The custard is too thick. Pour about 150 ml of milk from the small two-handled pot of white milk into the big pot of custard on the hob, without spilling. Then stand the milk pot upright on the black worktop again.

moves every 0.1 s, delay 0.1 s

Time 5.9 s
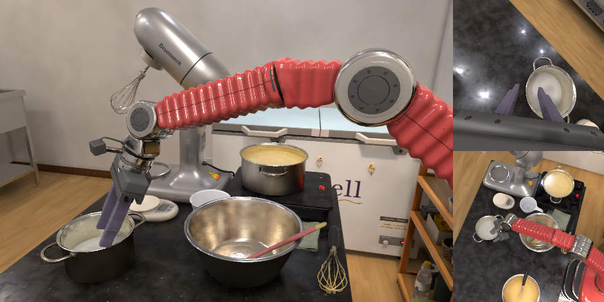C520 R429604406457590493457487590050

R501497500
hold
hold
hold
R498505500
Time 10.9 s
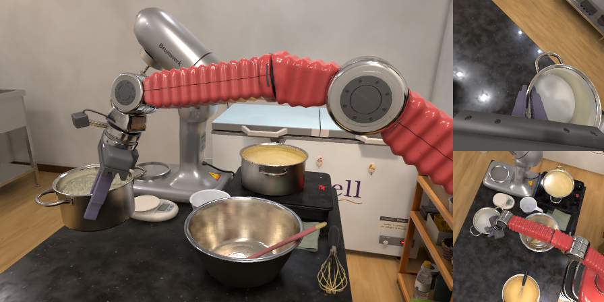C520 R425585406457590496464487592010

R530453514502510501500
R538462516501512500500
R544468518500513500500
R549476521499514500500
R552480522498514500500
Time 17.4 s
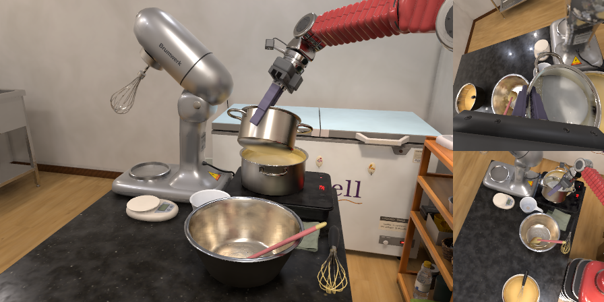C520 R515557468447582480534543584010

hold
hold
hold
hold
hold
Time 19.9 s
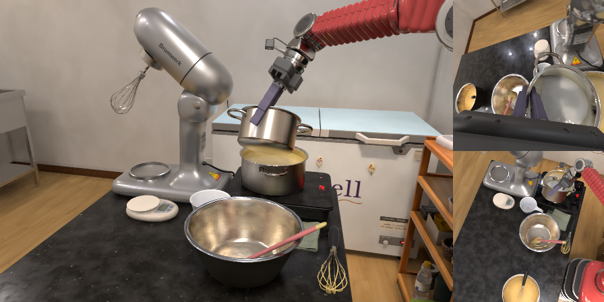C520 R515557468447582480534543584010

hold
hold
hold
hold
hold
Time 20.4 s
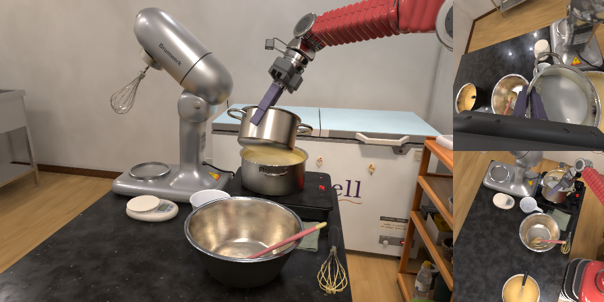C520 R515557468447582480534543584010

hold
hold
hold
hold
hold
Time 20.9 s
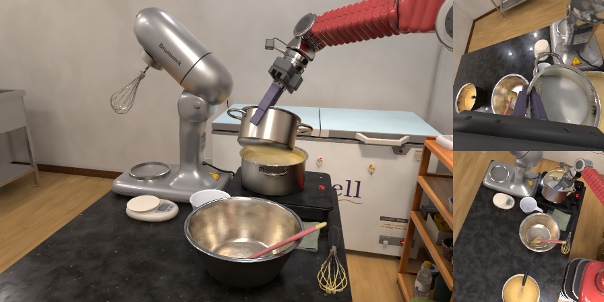C520 R515557468447582480534543584010

hold
hold
hold
hold
hold
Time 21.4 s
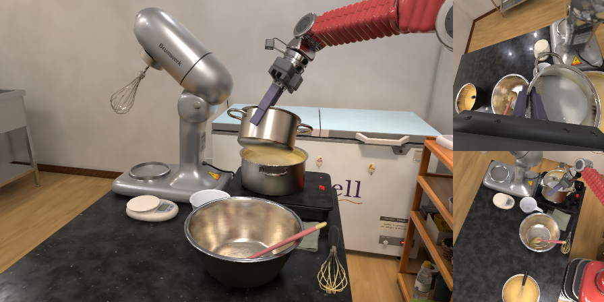C520 R515557468447582480534543584010

hold
hold
hold
hold
hold
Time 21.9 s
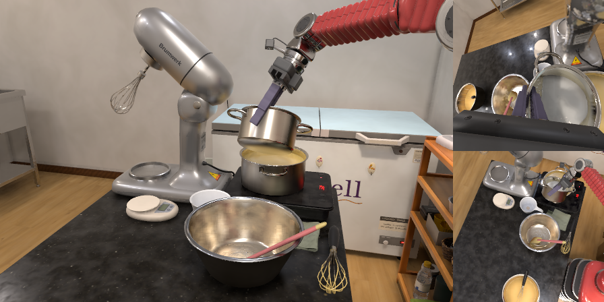C520 R515557468447582480534543584010

hold
hold
R502496501501501500500
R503494502499501500500
R504493504498501501500
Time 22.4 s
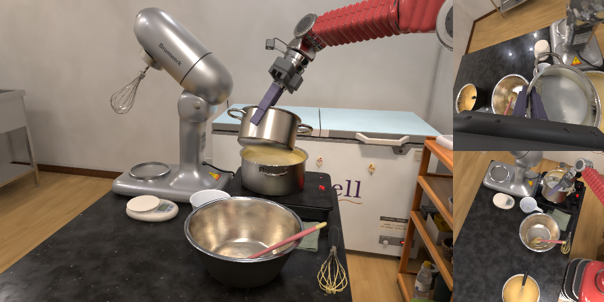C520 R515556469446582479535544583010

R504492505496500501500
R504490505495500502500
R504490505495501502500
R504490505495501503500
R504491505494500503500
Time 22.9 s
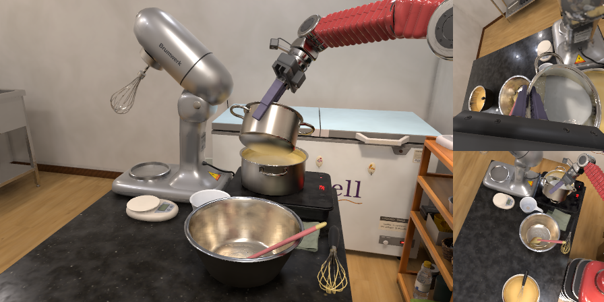C520 R516553471442576471533555577010

R504493505495500502500
R503492505496500502500
R502492504497500502500
R503493504496500502500
R503494504496500502500
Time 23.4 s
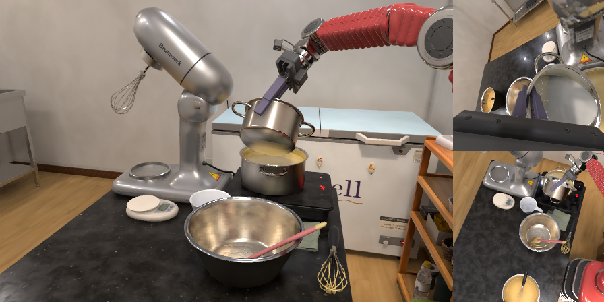C520 R517551473439570463530564570010

R503494504496500501500
R502494504497500501500
R502494504497500502500
R503494504497500502500
R503495505496500501500
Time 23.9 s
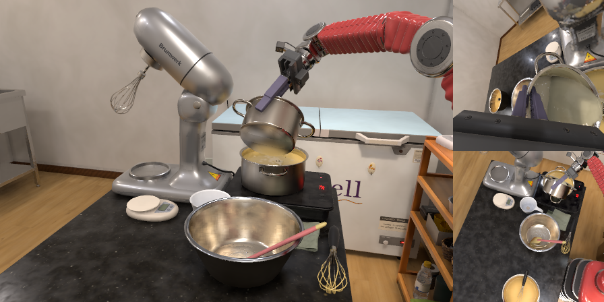C520 R518549475436564457528571565010

R503495504497500501500
R503496504497500501500
R502495503498500501500
R502496503498500501500
hold
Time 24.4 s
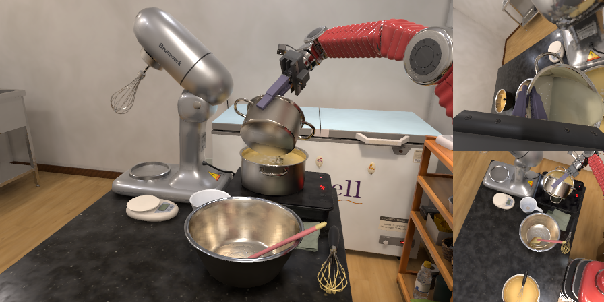C520 R519548477435560453526575560010

R502497501499500500500
hold
R501497501
hold
hold
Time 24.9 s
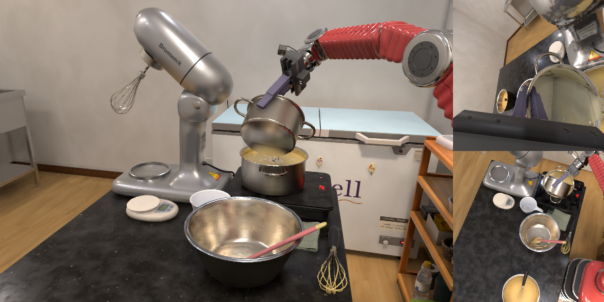C520 R519548477434559452526577559010

hold
hold
hold
hold
hold
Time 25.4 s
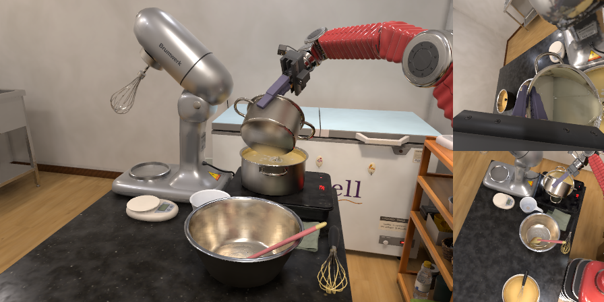C520 R519548477434559452526577559010

R501498500
R500499498503500499500
R498500495506500498500
R497502491510500495500
R496505489513500493500
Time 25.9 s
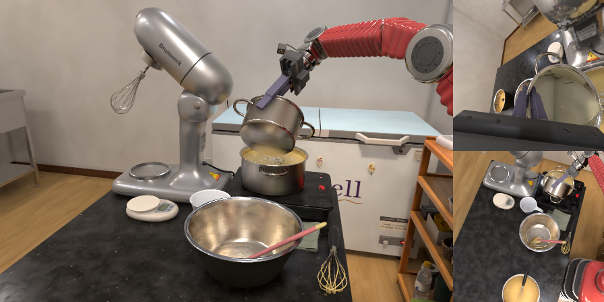C520 R518549476435562456527573563010

R496506488515500493500
R497508489515500493500
R498509491515500493500
R498508493514500494500
R499506495511500495500
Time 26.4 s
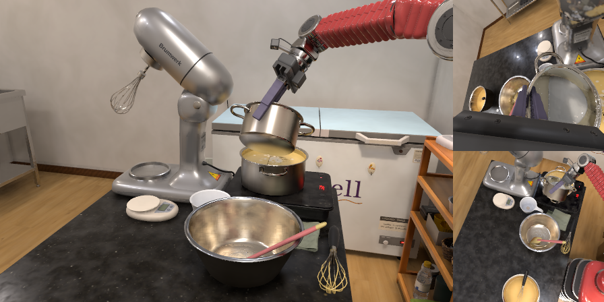C520 R516555470443578474534551579010

R500504497508500496500
hold
hold
hold
R499497498502500499500
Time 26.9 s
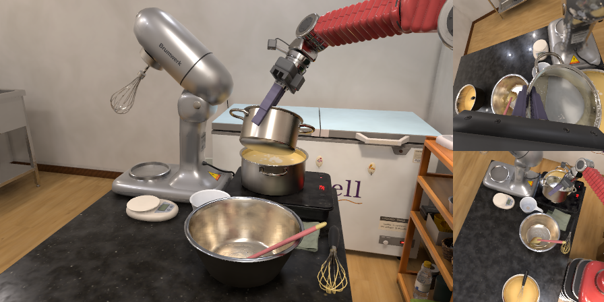C520 R516557469446582481536543583010

R497498494503499498500
R492498487505499498500
R488498481507498497500
R482498472509497496500
R477500467510496495500
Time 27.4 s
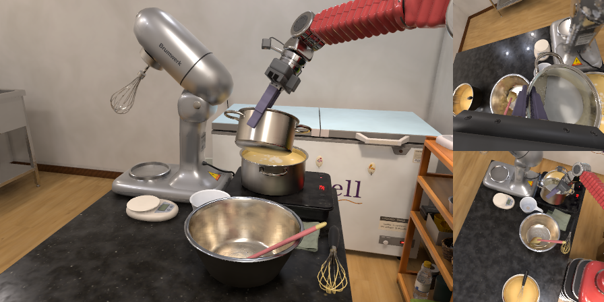C520 R510558461450585486535535587010

R471500463511495496500
R468501462512493496500
R465501462512492496500
R463501463512492496500
R460501466511492497500
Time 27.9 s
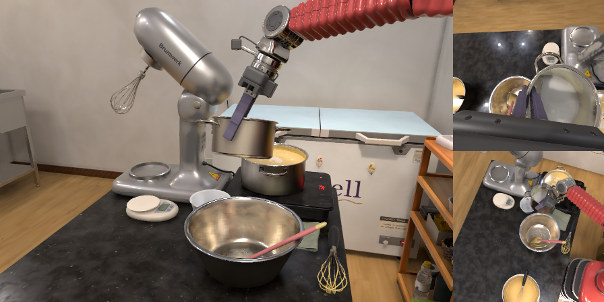C520 R495560444456590496527517595010

R458501468510491498500
R456503472509490498500
R454503474509489499500
R453503476508488499500
R452503477508488500500
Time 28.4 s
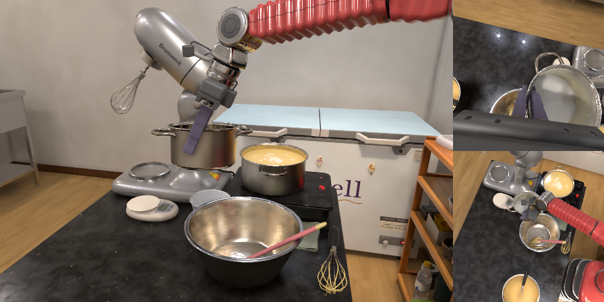C520 R470563426459591503507500600010

R451505478508488500500
R451506479507488500500
R451507479506487500500
R452509480506486501500
R454514481505486502500
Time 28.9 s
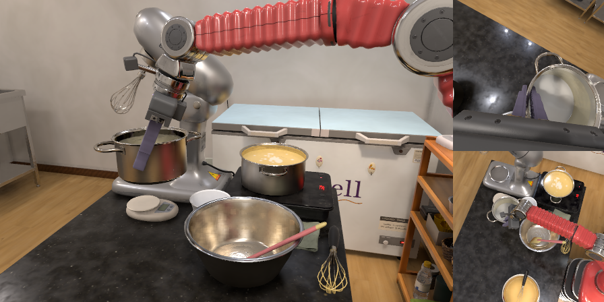C520 R444568415459591502484491598010

R458519483504487501500
R463527485503488501500
R469533487503489501500
R477540490502492501500
R483545493502494501500
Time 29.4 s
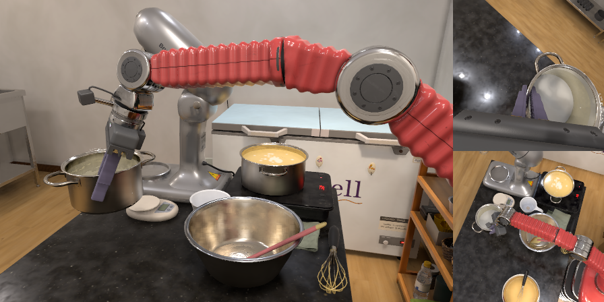C520 R426583407458591495464488593010

R489549497502496501500
R493549498502497501500
R496548499
R498545500
R499538501502500500500
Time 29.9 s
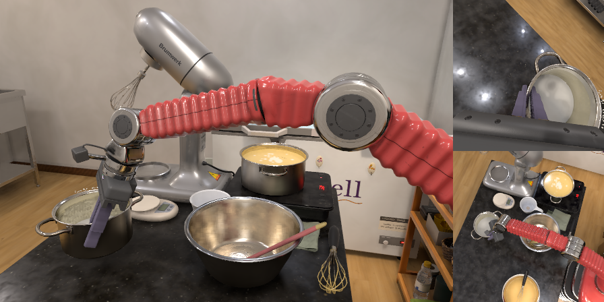C520 R421612405458591492458488590010

R500530501
R500521501
R501513501502500501500
R501506501
R501502501
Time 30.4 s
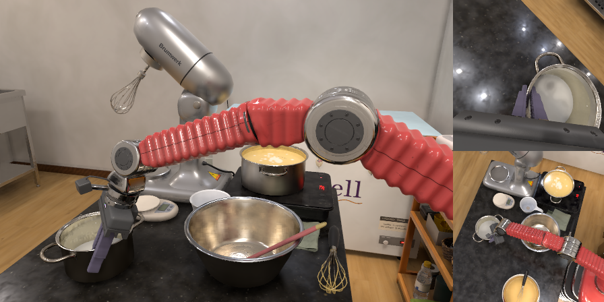C520 R421624405458590493458488590010

hold
hold
R501497500
hold
hold
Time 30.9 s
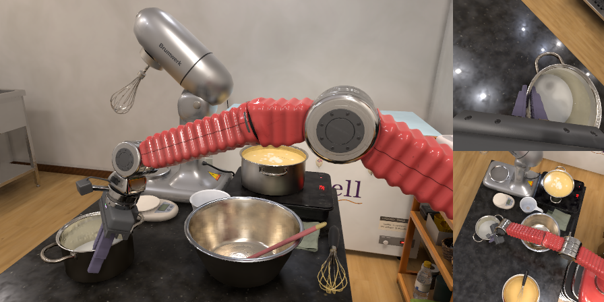C520 R421624405458591493458488590010

hold
R501496500501500499500
hold
hold
hold
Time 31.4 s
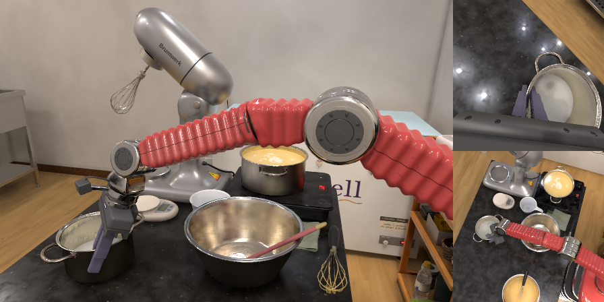C520 R421624405459591493458488590010

R500499500500500501540
hold
hold
hold
hold
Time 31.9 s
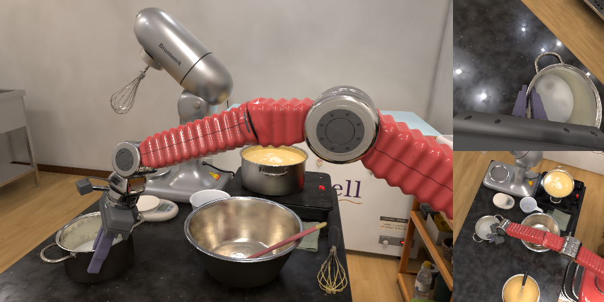C520 R421624405458591492458488590012

hold
hold
hold
hold
hold
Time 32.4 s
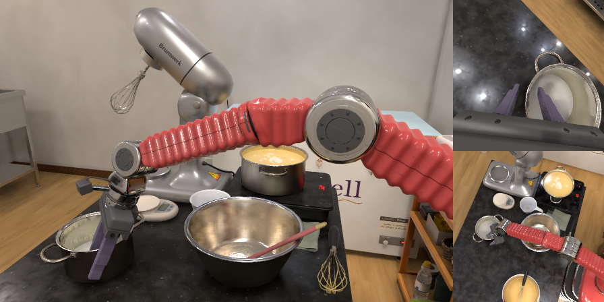C520 R421624405458591493458488590050

R501498500
R504494501500500501500
R508486501
R514473502
R518466502
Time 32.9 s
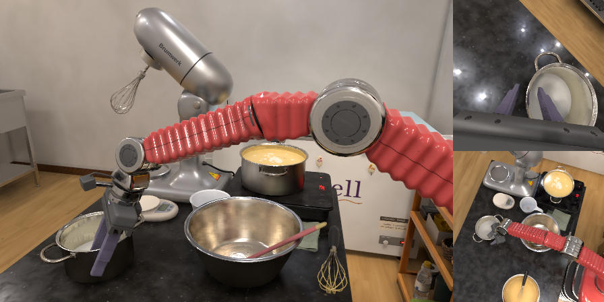C520 R423620405457590493458488590050

R518468501
R514475500499500501500
R510480499498501504500
R508481499495502507500
R510478497492503510500
